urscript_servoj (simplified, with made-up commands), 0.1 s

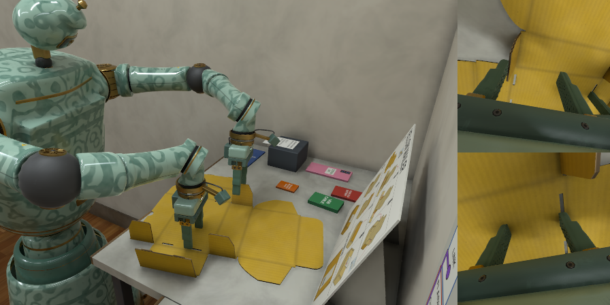R joints 105 18 -104 89 117 -91 94, 537 -56 795, 0 0 -100, 6 -100 0, 70. L joints 108 23 -97 75 127 -94 82, 612 99 861, 1 -15 -99, 6 -99 15, 70. Torso joints 199. Base. Camera 814 -658 1335, -27 86 -43, 95 30 1
right: servoj([1.8356, 0.3123, -1.8153, 1.5465, 2.0476, -1.5835, 1.6405])
right: rq_move(93)
left: servoj([1.8830, 0.3962, -1.6928, 1.3004, 2.2241, -1.6359, 1.4329])
left: rq_move(92)
set_torso([0.199])
set_base([0.000, 0.000, 0.0000])

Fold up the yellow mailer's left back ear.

right: servoj([1.8136, 0.3070, -1.8207, 1.5322, 2.0319, -1.5712, 1.6277])
left: servoj([1.8280, 0.3859, -1.6329, 1.2780, 2.2120, -1.5465, 1.3750])
left: rq_move(93)
set_torso([0.198])
set_base([0.000, 0.000, 0.0003])
